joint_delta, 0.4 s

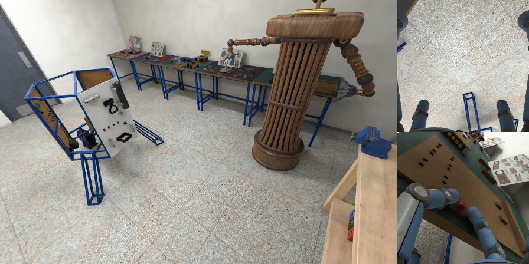R joints 78 42 -91 47 128 -99 -33, 522 -385 838, 9 99 -10, 100 -9 0, 25, tips 0 -22 178, 143 0 160, 0 23 178, -143 0 161. L joints 30 76 89 92 -76 -91 -32, 249 868 1042, 0 0 -100, 0 -100 0, 195, tips 0 110 179, 110 0 179, 0 -110 179, -110 0 179. Torso joints 459. Base. Camera -1886 -206 1759, 62 50 -61, 58 -81 -7

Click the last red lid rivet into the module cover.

R496501496491504501493484t500506497i494500505m500491496r507500504 B500500500
